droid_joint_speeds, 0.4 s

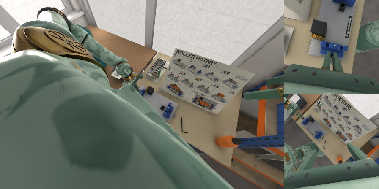R joints 92 33 -77 104 -115 97 -37, 448 -59 403, 9 36 -93, 98 -21 2, 98. L joints 41 81 -93 113 -111 29 -49, 262 338 65, 15 -39 -91, -94 -33 -1, 9. Torso joints 495. Base. Head 50 62. Camera 66 50 663, 30 36 -88, 77 -64 0

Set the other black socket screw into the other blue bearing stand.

[0.00, 0.00, 0.00, 0.00, 0.00, 0.00, 0.00, 0.11, 0.00, -0.05, 0.00, -0.02, 0.01, 0.01, -0.01, 1.00, 0.000, 0.000, 0.000, 0.000, 0.00, 0.00]
